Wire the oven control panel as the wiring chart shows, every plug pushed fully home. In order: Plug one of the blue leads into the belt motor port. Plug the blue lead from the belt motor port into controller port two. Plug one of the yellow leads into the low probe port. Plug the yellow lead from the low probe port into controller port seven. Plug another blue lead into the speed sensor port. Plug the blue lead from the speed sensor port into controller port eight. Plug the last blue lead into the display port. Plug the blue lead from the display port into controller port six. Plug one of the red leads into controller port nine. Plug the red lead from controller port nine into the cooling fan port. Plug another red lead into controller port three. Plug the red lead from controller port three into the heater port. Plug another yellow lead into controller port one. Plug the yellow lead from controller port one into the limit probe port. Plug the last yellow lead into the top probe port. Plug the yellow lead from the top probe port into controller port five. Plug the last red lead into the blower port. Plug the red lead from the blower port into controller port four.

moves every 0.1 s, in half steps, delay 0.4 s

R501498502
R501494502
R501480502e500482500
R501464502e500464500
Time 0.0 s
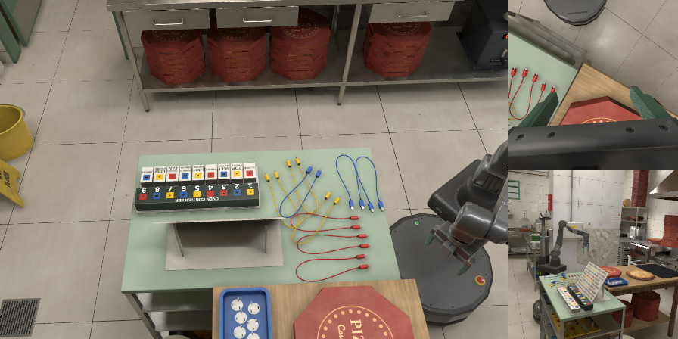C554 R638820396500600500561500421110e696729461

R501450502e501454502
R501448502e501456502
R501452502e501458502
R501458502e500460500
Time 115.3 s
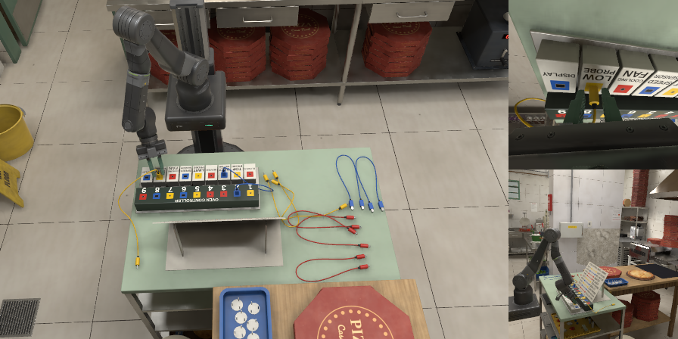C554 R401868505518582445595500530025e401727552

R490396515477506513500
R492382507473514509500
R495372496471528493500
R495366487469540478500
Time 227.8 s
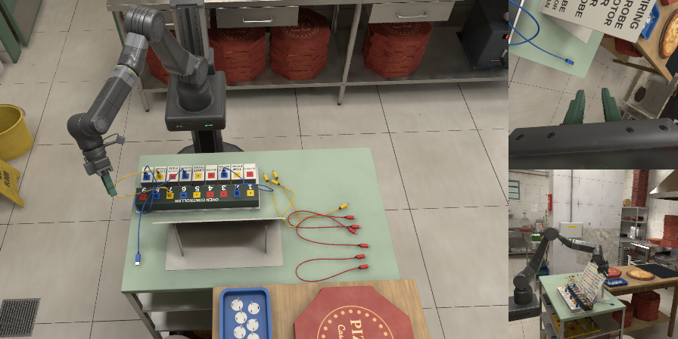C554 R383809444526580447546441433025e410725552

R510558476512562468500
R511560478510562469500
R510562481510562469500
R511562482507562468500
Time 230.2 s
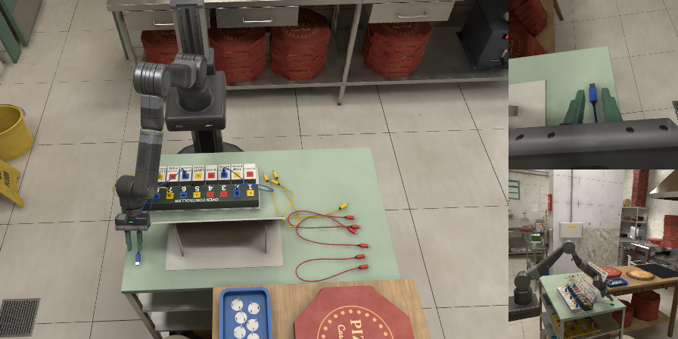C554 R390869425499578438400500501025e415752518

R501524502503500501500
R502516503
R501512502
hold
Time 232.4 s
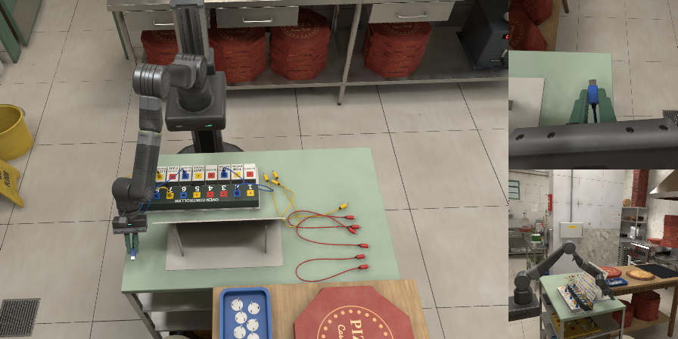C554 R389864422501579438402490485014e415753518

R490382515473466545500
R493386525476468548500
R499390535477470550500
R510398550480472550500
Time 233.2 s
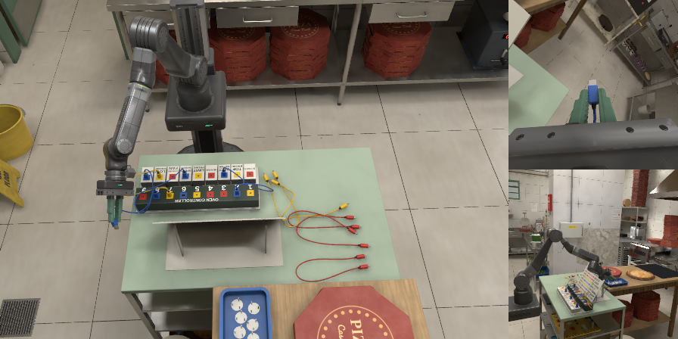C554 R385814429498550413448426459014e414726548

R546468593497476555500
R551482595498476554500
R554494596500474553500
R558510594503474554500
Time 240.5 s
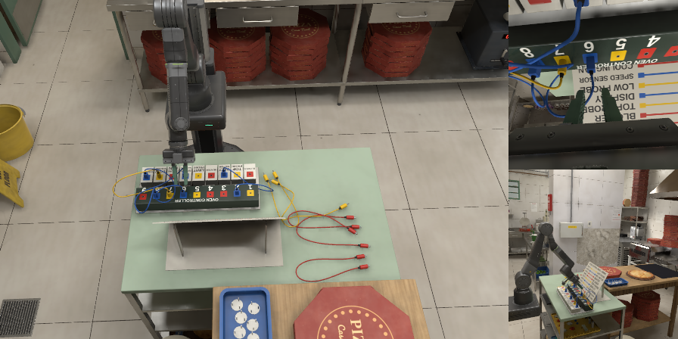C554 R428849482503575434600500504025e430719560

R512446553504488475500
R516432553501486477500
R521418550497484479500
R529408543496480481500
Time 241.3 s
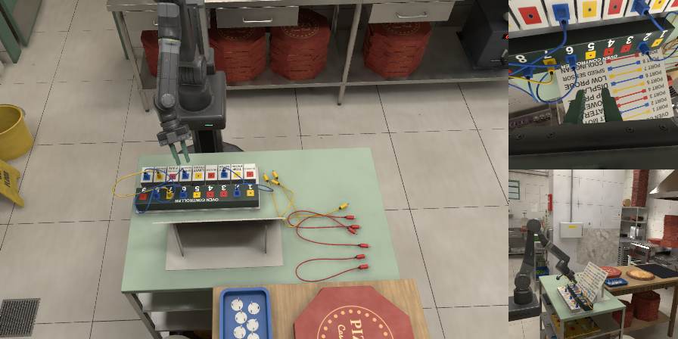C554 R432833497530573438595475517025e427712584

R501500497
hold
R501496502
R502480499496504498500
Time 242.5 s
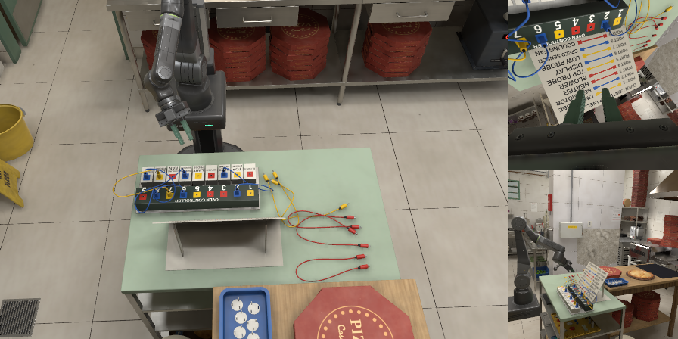C554 R438806499543560433588457518025e430710610

R572466416532510452500
R576484415538510453500
R579494416542508456500
R581504420545508458500
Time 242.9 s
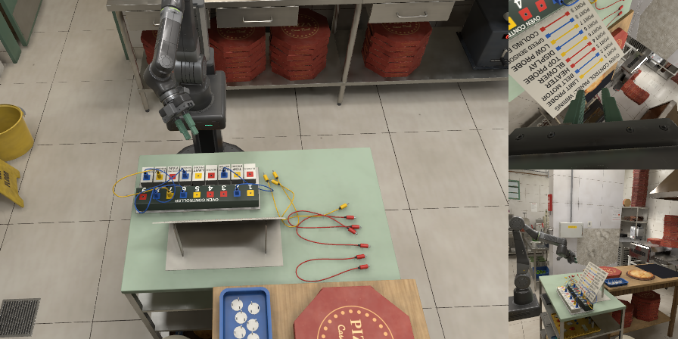C554 R447790489552551431573432504025e430710608

R583512423546508460500
R587518430548508463500
R590524435552508466500
R593530445554508469500
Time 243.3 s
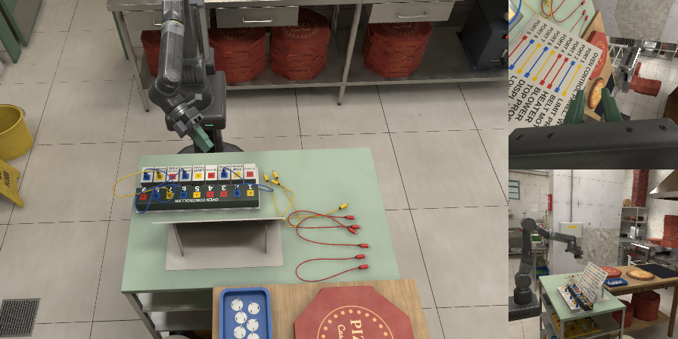C554 R462785470564549441545414478025e430711588

R595536453554506474500
R599542464554506478500
R602544472556506482500
R599544483554506486500
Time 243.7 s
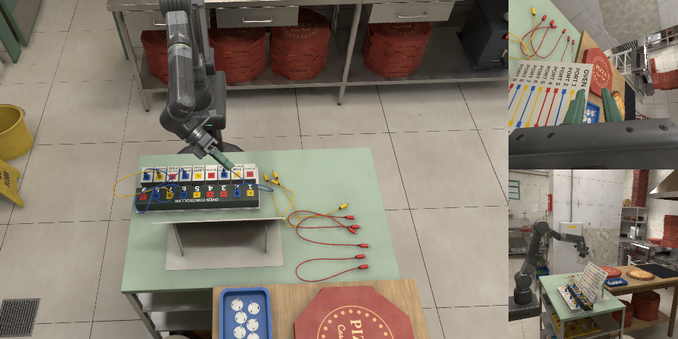C554 R481789454574549455519419444025e434717565

R594544491551506489500
R583542497547504494500
R573540500540504498500
R564536503533504497500
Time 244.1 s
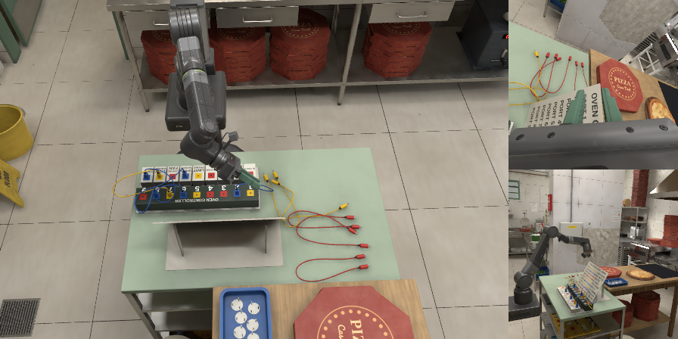C554 R502797445581551472504447415025e443727546

R556532505527502499500
R547528506516498500500
R538524506505496502500
R519512505
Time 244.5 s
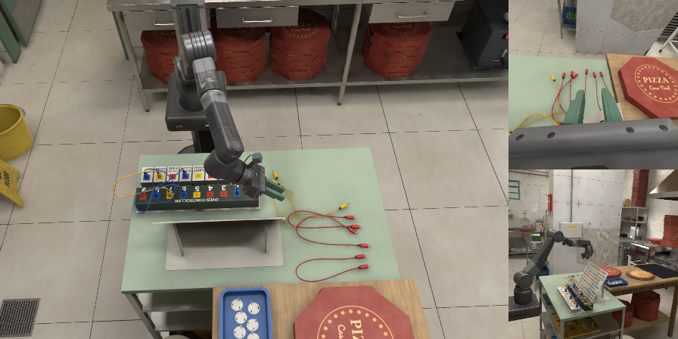C554 R521807443583554488499480402025e453737535

hold
R497498502
hold
hold
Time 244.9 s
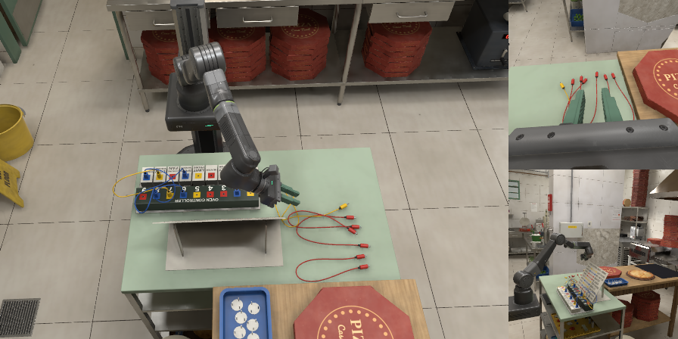C554 R532814444583556496500493400025e459744530

hold
R497496502
hold
R497496502
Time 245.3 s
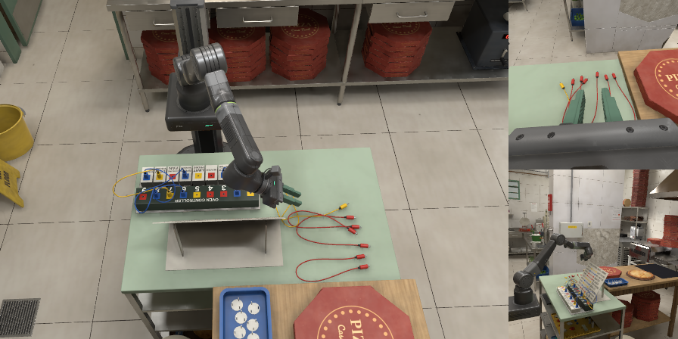C554 R533814444583556496500493400025e459745530

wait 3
B500503500
B500513500
B500527499
R505500502500500500500 B500541499
R506500503 B500551499
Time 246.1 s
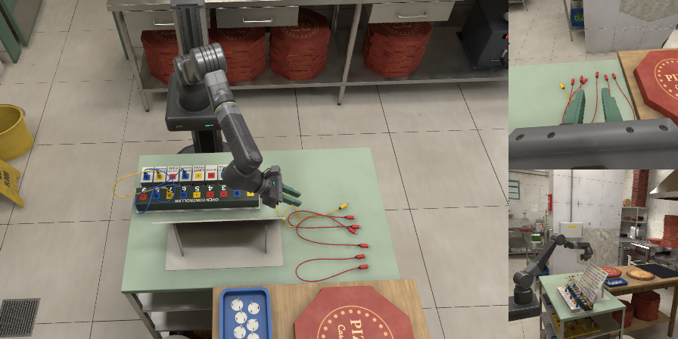C554 R532814444583556496500493400025e459744530

B500558499
B500561499
B500561499
B500557499
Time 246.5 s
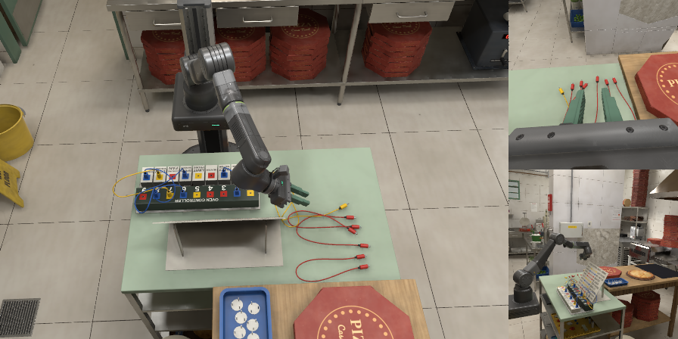C554 R542814444583555496500493400025e469745530

B500550499
B500539500
B500527500
B500513500
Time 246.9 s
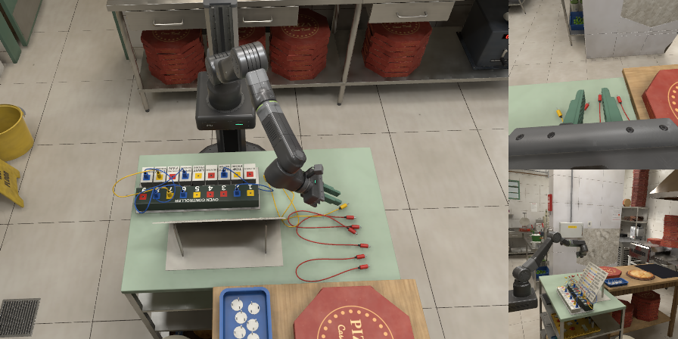C554 R567814445583555496500493400025e495744531

hold
hold
hold
hold
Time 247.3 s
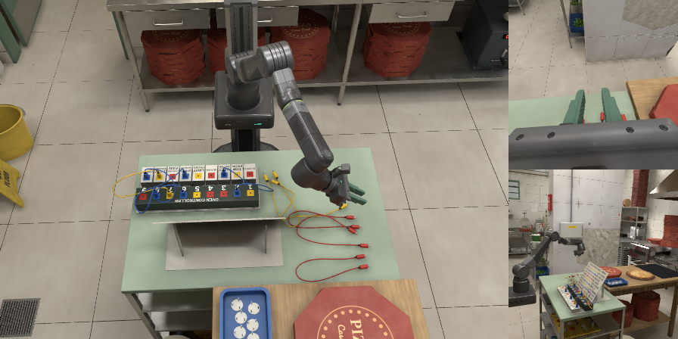C554 R585814445583555496499493400025e512744532

hold
hold
hold
R494500497500500500507
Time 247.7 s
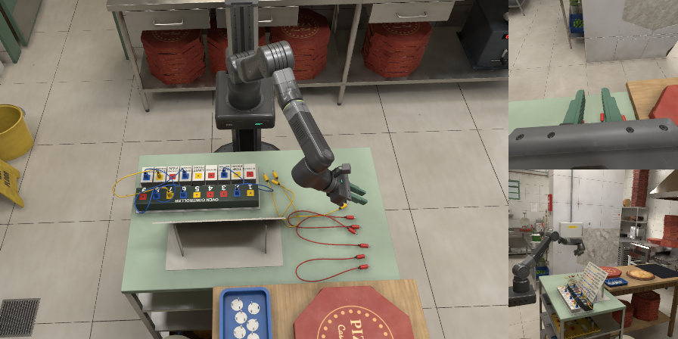C554 R585814445583555495499493400025e513744532

R490502487498502501500
R486510480499502507500
R483518478501500513500
R479530471500498521500
R478538464500498525500
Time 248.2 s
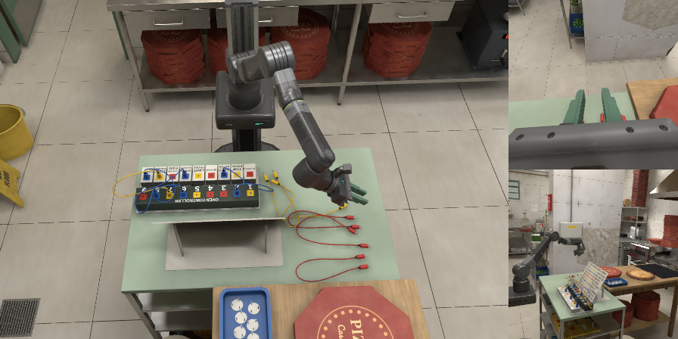C554 R585814445583555496499493400025e513745531

R479550459500498528500
R484560456500500528500
R500570456500500525500
R518576462500500521500
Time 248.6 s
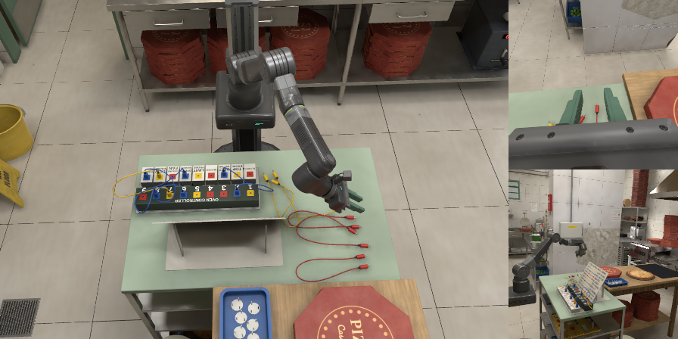C554 R582819439578563496500493400032e514749528

R537578472499498510500
R548576484497496499500
R543576494499496489500
R528574496504498482500
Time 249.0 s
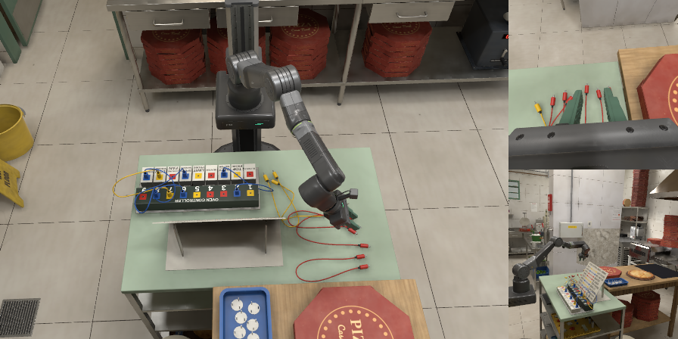C554 R579831430564577497502494400032e519762520

R507566496505502476500
R492558493507506475500
R485544497505506476500
R487536498503508477500
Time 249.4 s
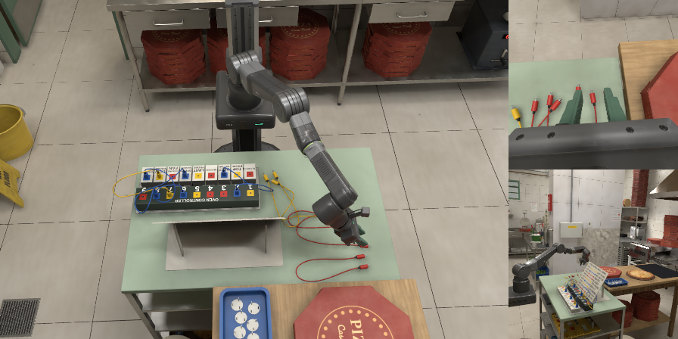C554 R588849425562578498505494400032e526779514

R490530499504508482500
R493526499503506485500
R496518500501504490500
R497512502502502495500
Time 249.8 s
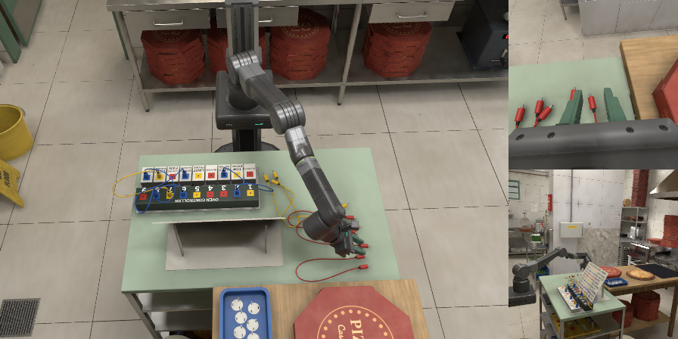C554 R589862424574567500502497400032e522787509

R499506503
hold
hold
hold
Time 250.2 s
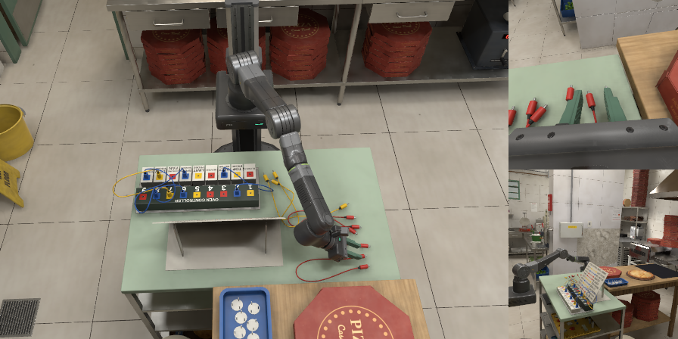C554 R587868423581558497497499400032e519790507

R506508506
R513522511
R516532512
R512532509
R506530506
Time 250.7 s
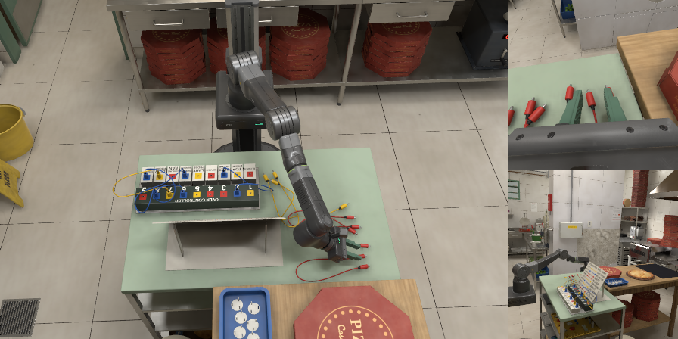C554 R587869423582557497497500400032e519791507

R502526503
R499518503
R498510504
R497502502
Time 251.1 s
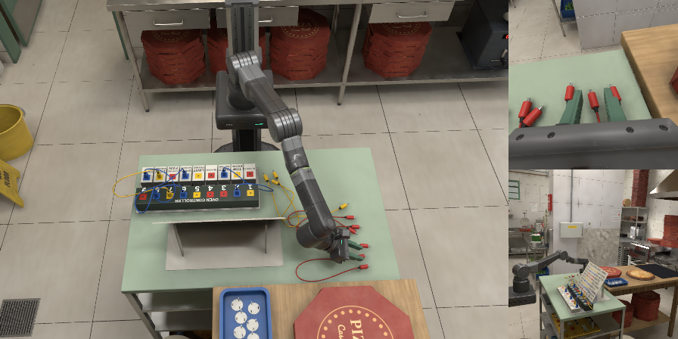C554 R591875425582558497497500400032e521795506

hold
R498498501500500500468
hold
hold
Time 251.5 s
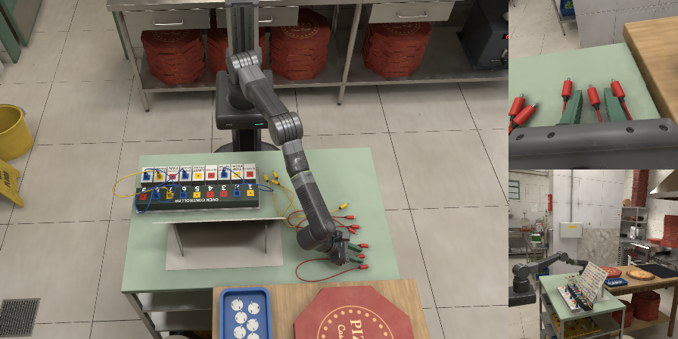C554 R591880425582557497497500400032e522798506

hold
hold
hold
hold
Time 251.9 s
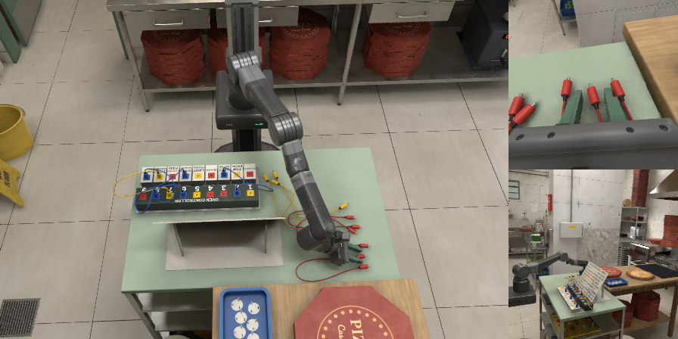C554 R591880425582558497497500400032e522799506

hold
R499476503499500498500
R499454503497500499500
R497436502496500498500
R498428501496500498500
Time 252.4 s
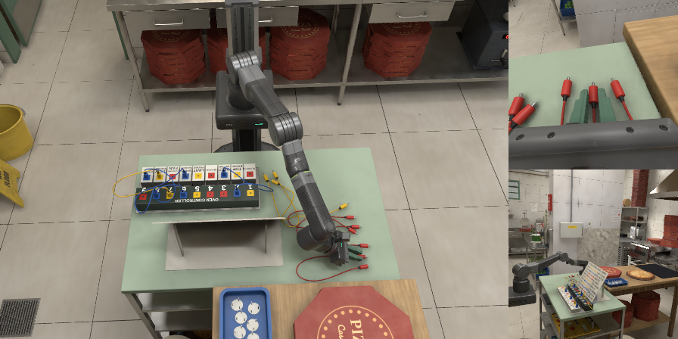C554 R591880425582558497497500400014e522799506

R498418501495500498500
R498406501492502498500
R500396500491502496500
R501392497491504496500
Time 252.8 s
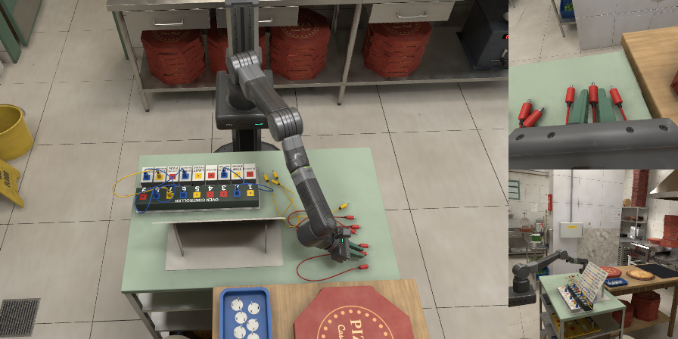C554 R591872425582557496496498400014e521792507

R502392495494506497500
R502390495493508495500
R503388494492510493500
R502390492492512493500
